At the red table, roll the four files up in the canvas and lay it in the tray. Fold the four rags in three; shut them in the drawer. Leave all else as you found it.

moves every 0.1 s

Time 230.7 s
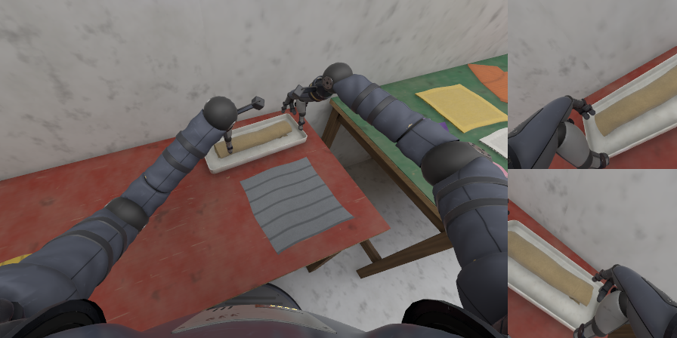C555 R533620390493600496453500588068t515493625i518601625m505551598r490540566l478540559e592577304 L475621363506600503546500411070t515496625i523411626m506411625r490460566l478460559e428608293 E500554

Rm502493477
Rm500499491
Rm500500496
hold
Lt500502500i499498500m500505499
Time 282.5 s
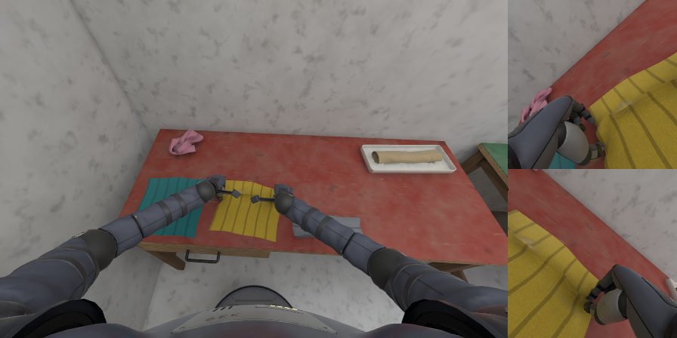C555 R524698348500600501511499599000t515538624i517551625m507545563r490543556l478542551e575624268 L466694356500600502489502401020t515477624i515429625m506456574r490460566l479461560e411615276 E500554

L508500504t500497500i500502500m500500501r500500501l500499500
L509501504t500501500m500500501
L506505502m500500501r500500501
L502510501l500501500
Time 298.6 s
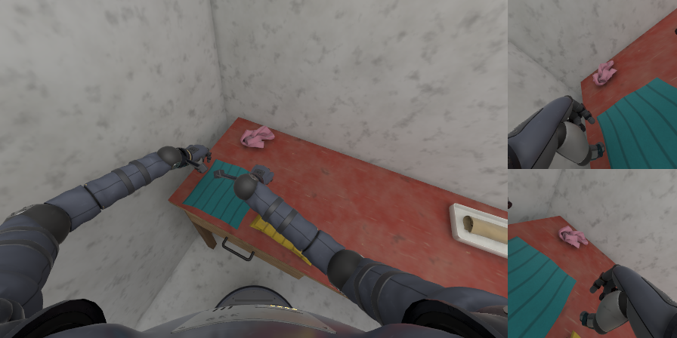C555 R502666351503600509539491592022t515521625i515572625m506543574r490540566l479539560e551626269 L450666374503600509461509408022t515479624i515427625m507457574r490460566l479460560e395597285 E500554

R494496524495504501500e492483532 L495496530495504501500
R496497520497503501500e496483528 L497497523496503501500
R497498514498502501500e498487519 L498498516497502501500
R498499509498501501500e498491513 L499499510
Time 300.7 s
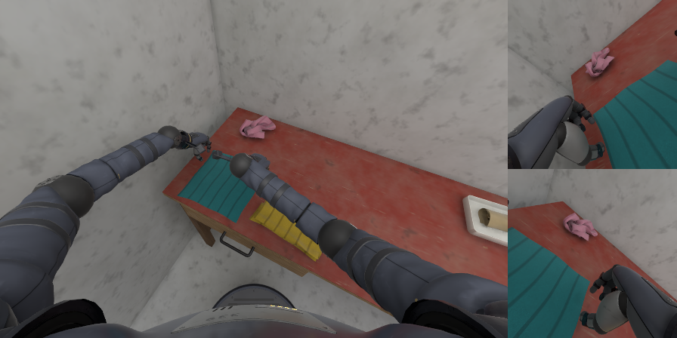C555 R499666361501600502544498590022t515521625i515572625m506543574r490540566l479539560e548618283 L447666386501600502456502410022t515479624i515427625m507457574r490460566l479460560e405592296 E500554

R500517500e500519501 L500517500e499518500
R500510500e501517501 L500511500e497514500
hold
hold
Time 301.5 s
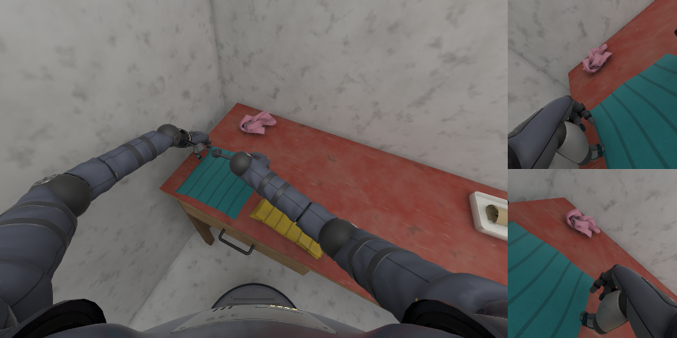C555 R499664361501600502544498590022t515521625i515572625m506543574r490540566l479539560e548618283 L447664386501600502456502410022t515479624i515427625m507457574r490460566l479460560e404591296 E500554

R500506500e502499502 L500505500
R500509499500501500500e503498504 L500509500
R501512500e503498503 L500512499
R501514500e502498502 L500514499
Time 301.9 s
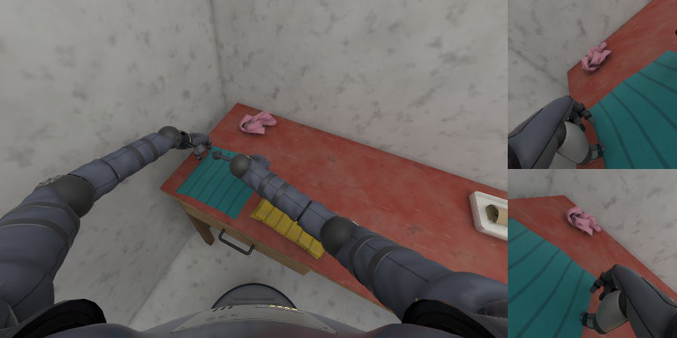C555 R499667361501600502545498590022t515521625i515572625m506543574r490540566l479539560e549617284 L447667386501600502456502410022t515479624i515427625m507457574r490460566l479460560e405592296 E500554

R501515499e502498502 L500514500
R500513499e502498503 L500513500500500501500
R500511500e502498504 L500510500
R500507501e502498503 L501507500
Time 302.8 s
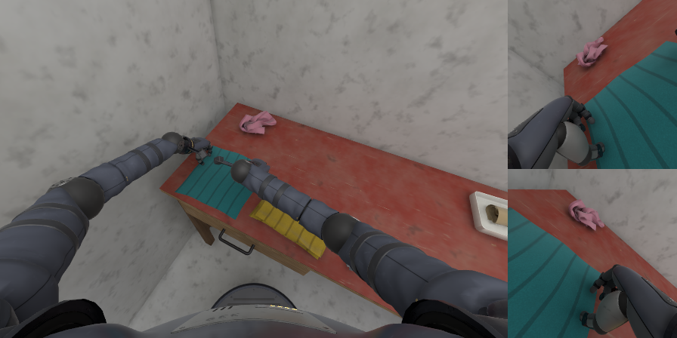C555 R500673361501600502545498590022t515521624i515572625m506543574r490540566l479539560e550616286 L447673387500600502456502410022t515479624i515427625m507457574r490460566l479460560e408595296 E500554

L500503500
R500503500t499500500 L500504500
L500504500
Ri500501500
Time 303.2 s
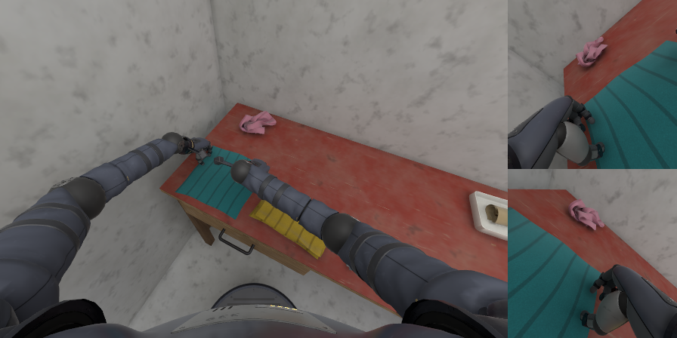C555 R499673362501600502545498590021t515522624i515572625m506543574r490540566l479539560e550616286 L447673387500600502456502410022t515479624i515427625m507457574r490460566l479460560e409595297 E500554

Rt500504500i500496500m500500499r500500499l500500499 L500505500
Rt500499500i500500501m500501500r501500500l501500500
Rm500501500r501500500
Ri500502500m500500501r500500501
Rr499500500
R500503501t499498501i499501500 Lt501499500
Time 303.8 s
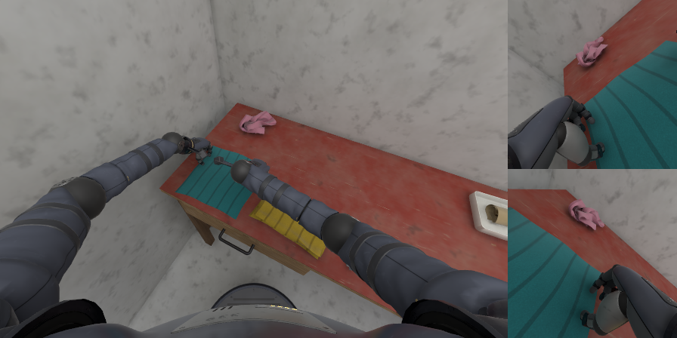C555 R499673362501600502545498590021t515522624i516572625m506544575r490540566l479539560e550616286 L447673387500600502456502410022t515479624i515428625m507457574r490460566l479460560e409595297 E500554

Rt499503501i499496500 Lt501495500i500505500
L500504500t500495500
R501504500t500505500i500494500
Rt500506500i500494500 Lt500495500i500505500
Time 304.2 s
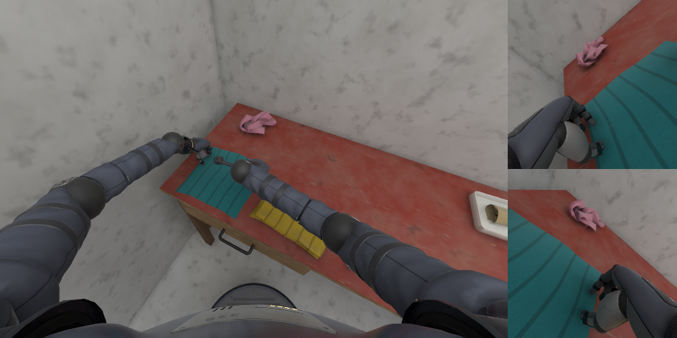C555 R499673362501600502544498590016t515524625i515567626m506543575r490540566l479539560e550616286 L447673387500600502456502410016t515476624i515432625m507457574r490460566l479460560e409595297 E500554

Rt500506500i500494500 Li500505500
R501504501t500506500i500494500 L500505500t500495500i500505500
Rt500506500i501494500 Lt500495500i500505500
Rt500506500i501494500 Lt500495500i500505500
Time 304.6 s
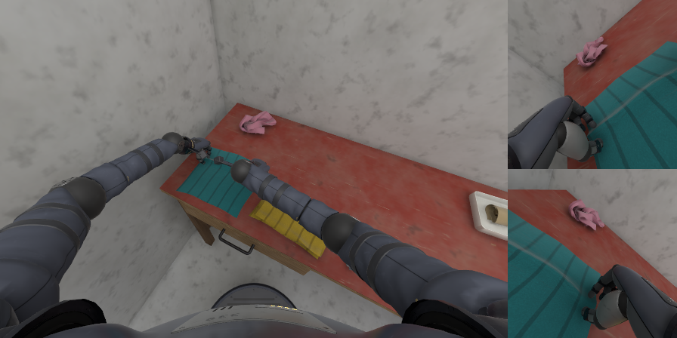C555 R499673362501600502544498590008t515529625i515561626m506544575r490540566l479539560e550616286 L447673387500600502456502410009t515471625i515438626m507457574r490460566l479460560e409595297 E500554

Rt500507500i501493500 Lt500495500i500506500
Rt500508499i501493499 Lt500495500i500506500
Rt500509499i501492499 L500504500t500494500i501506500
Rt500508499i501493499 Lt500494500i501506500
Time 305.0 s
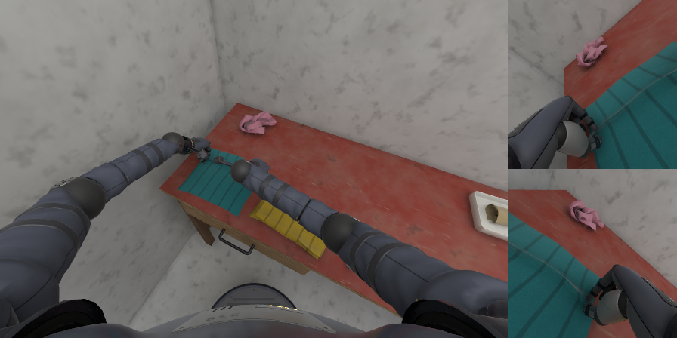C555 R499673362501600502544498590000t515536625i517553626m506544575r490540566l479539560e550616286 L447673387500600502456502410001t515466625i516444626m507457574r490460566l479460560e409595297 E500554

Rt500507499 Lt500494499i501507499
Rt500507500i500495499 L499505500t500494500i501507499
Rt501508498i501493498m500500499 Lt500494499i501506498
Rt502520492i503481492m500500497r500500498l500500498 Lt500498499i500503499
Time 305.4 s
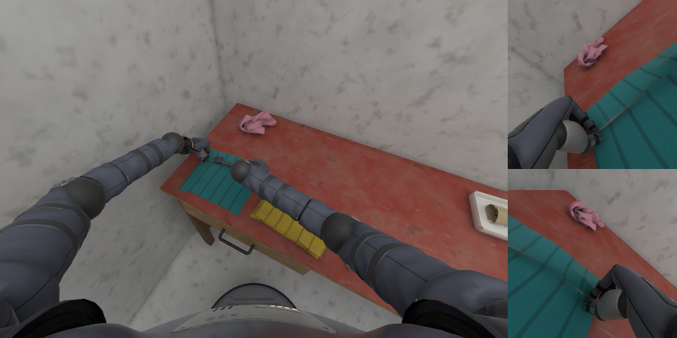C555 R499673362501600502544498590000t515538626i517552626m506544574r490540566l479539560e550616286 L447673387501600502456502410000t515464625i517448626m507457574r490460566l479460560e409595297 E500554

R501504501t504531486i506470485r500500497l500500497 Lt501486495i502514495m500500499r500500498l500500499
Rt504534483i506467482m500500497r500500497 Lt503474490i505525489m500500497r500500497l500500497
Rm500500497r500500497l501500497 Lt504465484i507532482
Rm500500497r500500497 Lm500500497r500500497
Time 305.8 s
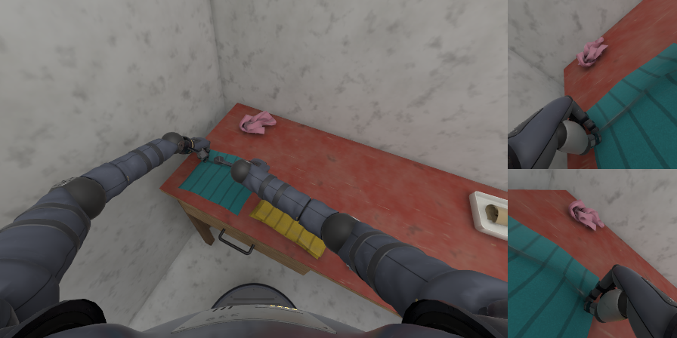C555 R499673362501600502544498590000t514538625i517550625m506544570r490540562l479539556e550616286 L447673387501600502456502410000t515463625i517449626m507457571r490460564l479460557e409595297 E500554

R500504500m500500497l501501498 Lm500500497r500500497l501499498
Rt505535484i506469482m500500497r500500497l500500498 Lm500500497l501499498
R501505500m500500497l500500498 Lm500500497r500500497l500499498
Rm500500497r500501497l500500498 Lm500500497l500500498
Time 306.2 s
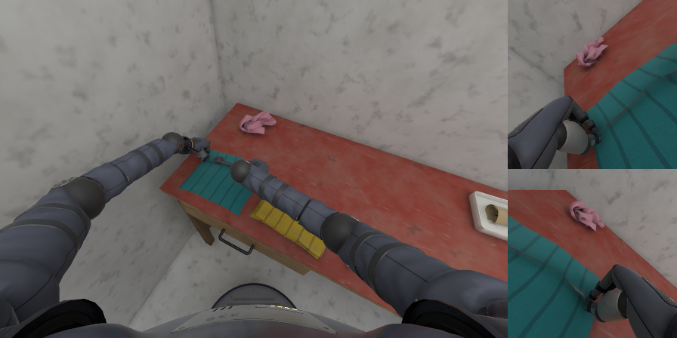C555 R499673362501600502544498590000t512539625i517549625m506544566r490540559l479539553e549616286 L447673387501600502456502410000t515462625i517448626m507457568r490460560l479459554e409595297 E500554

Rt506535483m500500497l500501498 L500506499m500500497r500500497l500500498
Rr500501498 Lm500500497l500500498
Rm500501498r500501498l500501499 L499505499r500499498l500499498
Rl500501499 Lm500499498
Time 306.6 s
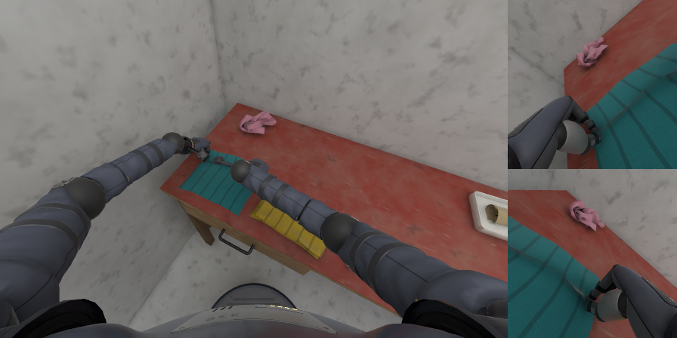C555 R499673362501600502544498590000t510543624i518544623m506544563r490541557l478540552e550616286 L447673387501600502456502410000t515462625i517448626m507457564r490459558l478459552e409595297 E500554

Rm500501499r500501499l500501499 Lr499499499l500499499
Rt510523489i504482488r499502499l500501499 Lm500499499r499499499
Rt509519491i503485490 Lm500499499
R499502500 Lr500499499
Lr500499499
Ri504484489
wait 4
L500504499
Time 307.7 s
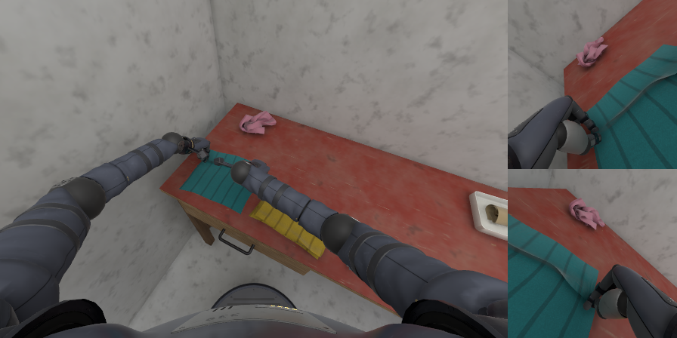C555 R499674361501600502545498590000t509553620i520535619m506545563r490543556l478542551e549616286 L447673387501600502456502410000t515462625i517448626m507455563r490458556l478458551e409595297 E500554

hold
hold
L499505499
hold
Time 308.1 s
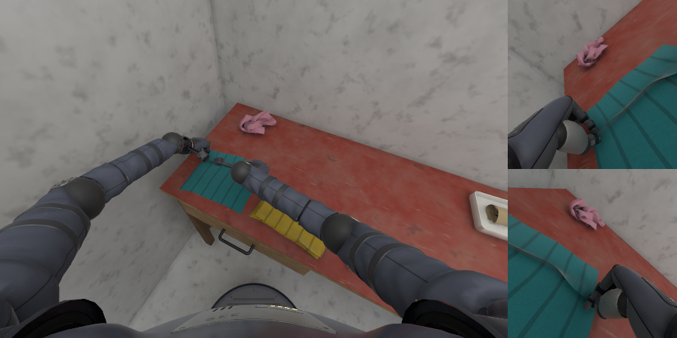C555 R499674361501600502545498590000t508553620i520535619m506545563r490543556l478542551e549616286 L447673387501600502456502410000t515462625i517448626m507455563r490458556l478458551e409595297 E500554

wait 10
Ri503485490
hold
R500500501t509514493i502490493m500499501r500500501l500500501
R500498501t508496501i499508502m500501503r500499502l501499503
R500497501t505476504i496530507m500497507r500498506l501498507
R500497501t505475504i496531506m500499506r500498509l501498505
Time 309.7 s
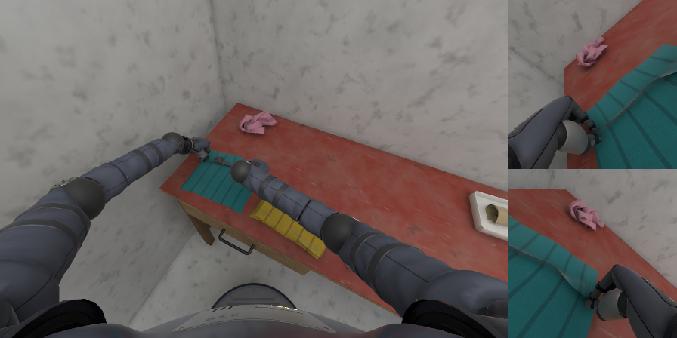C555 R499673361501600502544498590000t509550620i519539619m506545566r490542558l478540554e550616286 L447673387501600502456502410000t515462625i517448626m507455563r490458556l478458551e409595297 E500554

R500496501t504473504m500500506
R500496501t506483503i498520502m500500502l500500502
R500497501m500500502
R500497502i499504500m500500502l500500502
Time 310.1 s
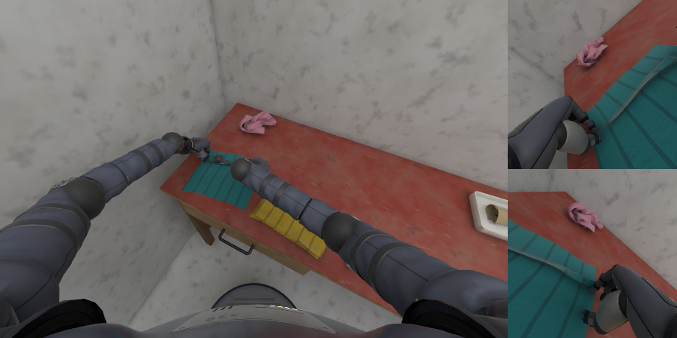C555 R499671362501600502545498590019t515523624i516570625m506544571r490540566l478540558e550616286 L447673387501600502456502410000t515462625i517448626m507455563r490458556l478458551e409595297 E500554

R500497502
R500497502m500500502
R500497502l501500501
R500496502
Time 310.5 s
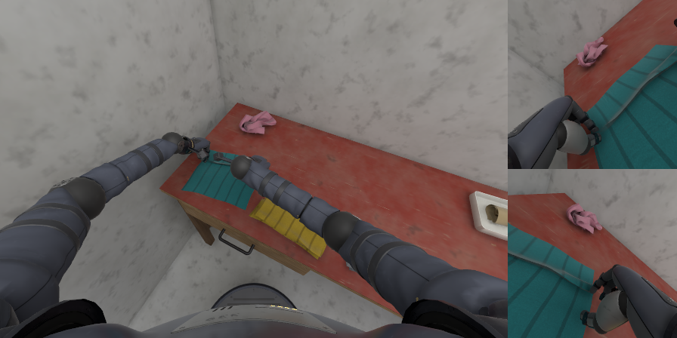C555 R500669362501600502545498590020t515523625i515571625m506544573r490540566l478539559e550615287 L447673387501600502456502410000t515462625i517448626m507455563r490458556l478458551e409595297 E500554

R500496502
R500497502m500500501
R500498501
R500500501
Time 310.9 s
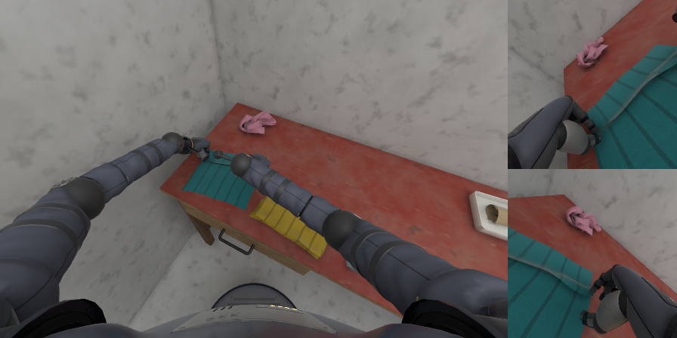C555 R500667363501600502545498590020t515523625i515571625m506544574r490541566l479539559e550615287 L447673387501600502456502410000t515462625i517448626m507455563r490458556l478458551e409595297 E500554

hold
hold
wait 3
R499502501
hold
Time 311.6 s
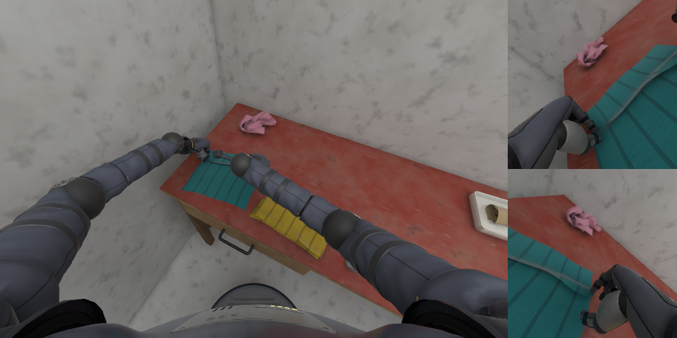C555 R500667363501600502545498590020t515523625i515571625m506544574r490541566l479539559e550615287 L447673387501600502456502410000t515462625i517448626m507455563r490458556l478458551e409595297 E500554

hold
R500501501t500502500
R500502505500498500500t500504499i500498500
R500502509500497500500t500508498i501493499m500500498r500500499l500500499
R501502511499497500500t500502500i500499500m499500500r501500500l500499500
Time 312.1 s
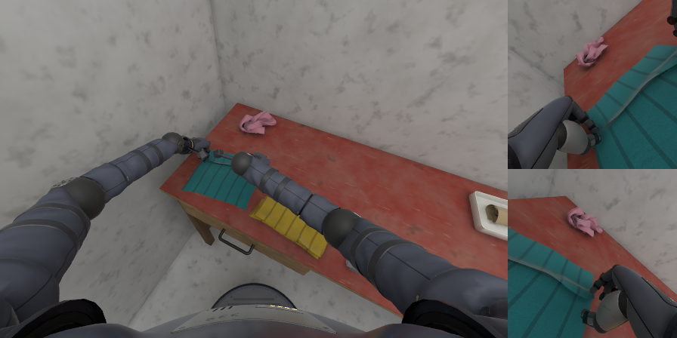C555 R500667365501600502542498591015t515526624i515569625m506544574r490540566l479539559e550614288 L447673387501600502456502410000t515462625i517448626m507455563r490458556l478458551e409595297 E500554

R500503512499497500500t500505499i501495499m500500499r500500499l500500499
R500506511500497500500t500496501i500502501m500500501r500500501l500500501
R500509508500498501500
R500511504i499502501e500497503
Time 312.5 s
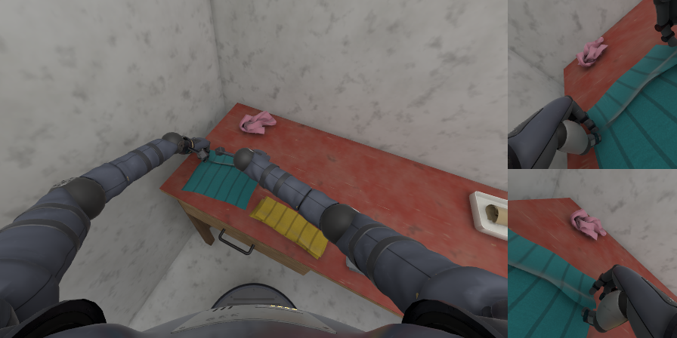C555 R500669369500600501539499592015t515526624i516569625m506544574r490540566l478539560e549612290 L447673387501600502456502410000t515462625i517448626m507455563r490458556l478458551e409595297 E500554

R500511501e501497504
hold
hold
R500501501
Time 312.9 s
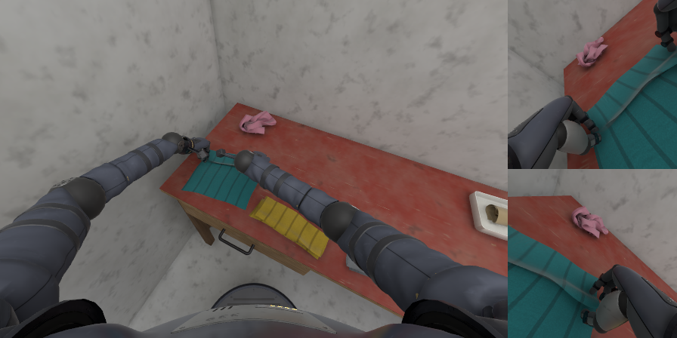C555 R500671370500600501539499592017t515525624i515569626m506544574r490540566l478539560e549612291 L447673387501600502456502410000t515462625i517448626m507455563r490458556l478458551e409595297 E500554

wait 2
R500502501
R500503500
R499503500
R499503500
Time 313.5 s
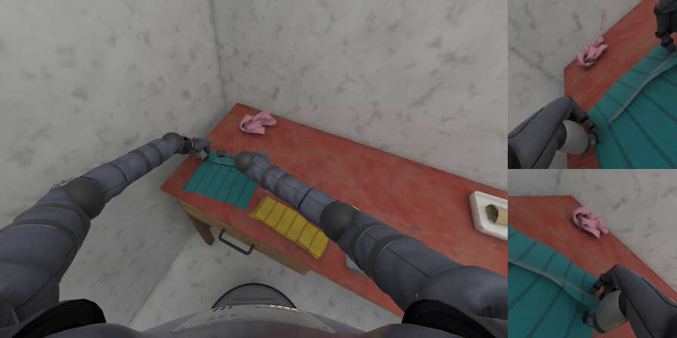C555 R500672369500600501539499592017t515525624i515569626m506544574r490540566l478539560e549612291 L447673387501600502456502410000t515462625i517448626m507455563r490458556l478458551e409595297 E500554

R500503501
hold
hold
hold
Rt500506500i500494500
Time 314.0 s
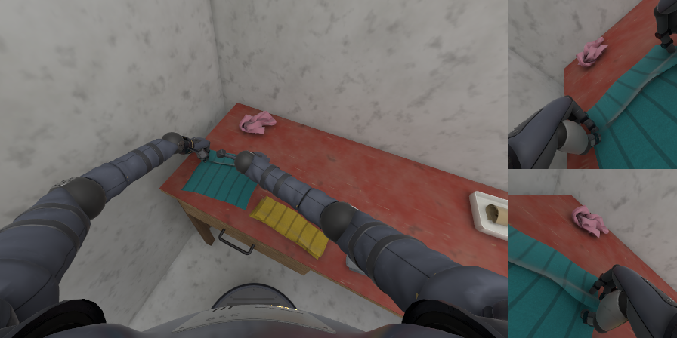C555 R500672370500600501539499592017t515525624i515569626m506544574r490540566l478539560e549612291 L447673387501600502456502410000t515462625i517448626m507455563r490458556l478458551e409595297 E500554

hold
Ri501493500
Rt500504500i501493500
R500502500t500504500i501493500
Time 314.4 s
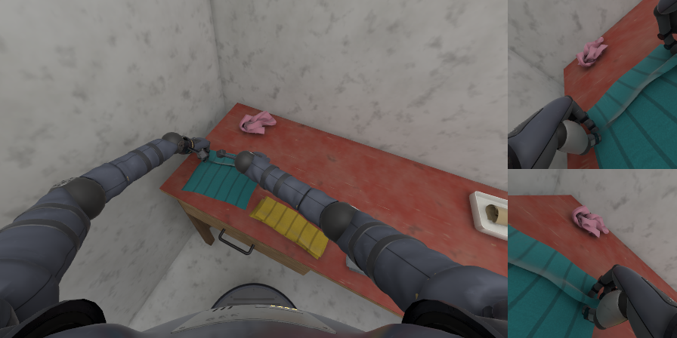C555 R500672370500600501539499592006t515531624i516561626m506544574r490540566l478539560e549612291 L447673387501600502456502410000t515462625i517448626m507455563r490458556l478458551e409595297 E500554

R500503500i500493500
Rt499504500i500493500
R499503500t500505500i501493499
Rt500505500i501492498
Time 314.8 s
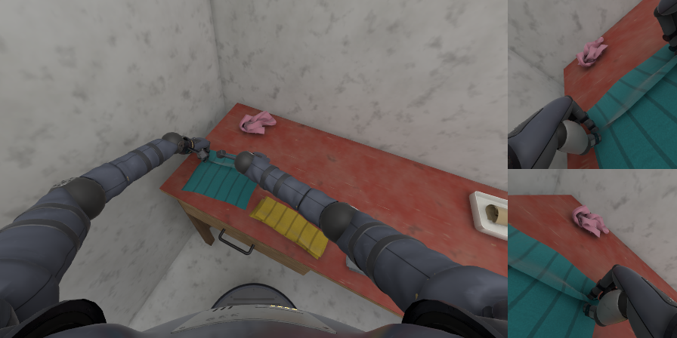C555 R500673370500600501539499592000t515535625i516553626m506544574r490540566l478539560e549612291 L447673387501600502456502410000t515462625i517448626m507455563r490458556l478458551e409595297 E500554

R500504500t500506500i501493498
Rt500506500
Rt501502499
Rt501508498i501494498
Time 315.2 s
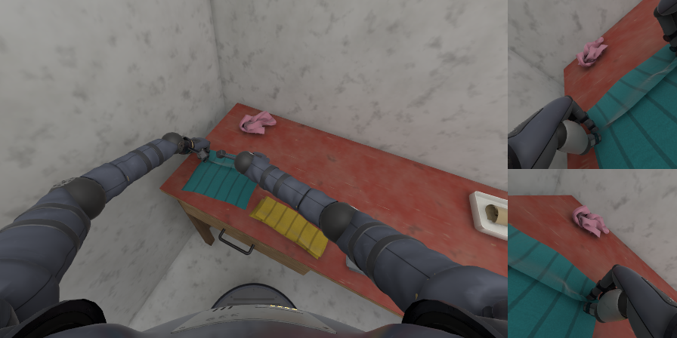C555 R500673370500600501539499592000t515536625i516552626m506544574r490540566l478539560e549612291 L447673387501600502456502410000t515462625i517448626m507455563r490458556l478458551e409595297 E500554

Rt502516495i503486495m500500498r500500497l501500498
Rt503523491i504479491m500500497
Rt503524490i504478490m500500497r500500497l501501497
Rm500500497r500500497l501500497
Rm500500497r500500497
